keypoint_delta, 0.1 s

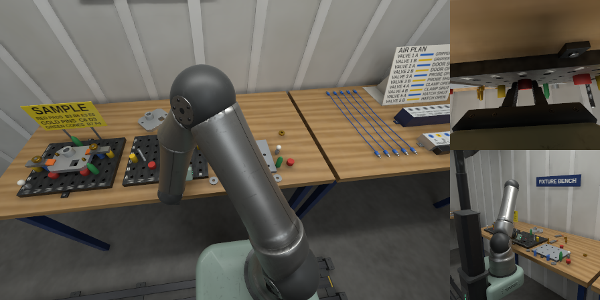R -186 627 432, -10 54 84, -99 0 -12, 29. Base. Camera 665, 0 78 63, 100 0 0

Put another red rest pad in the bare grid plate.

R500502499472500496529500503 B500500500
